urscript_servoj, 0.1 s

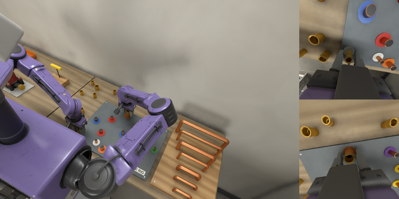R joints 101 20 53 88 -70 -63 85, 551 -85 902, 18 0 -98, -1 -100 0, 43. L joints 98 33 57 132 -83 -76 121, 303 85 903, 0 0 -100, 0 -100 0, 36. Torso joints 825. Base. Camera -39 -369 1741, 66 18 -73, 40 -91 14
servoj([1.7665, 0.3456, 0.9329, 1.5362, -1.2270, -1.1057, 1.4771]) # right
rq_move(139) # right
servoj([1.7169, 0.5818, 1.0005, 2.3023, -1.4439, -1.3341, 2.1201]) # left
rq_move(157) # left
set_torso([0.825])
set_base([0.000, 0.000, 0.0000])

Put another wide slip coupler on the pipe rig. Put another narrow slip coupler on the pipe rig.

servoj([1.8152, 0.3670, 0.9718, 1.5527, -1.1648, -1.1760, 1.4707]) # right
rq_move(158) # right
servoj([1.7998, 0.6248, 1.0560, 2.3551, -1.3101, -1.3892, 2.1023]) # left
rq_move(138) # left
set_torso([0.826])
set_base([0.000, 0.000, 0.0002])
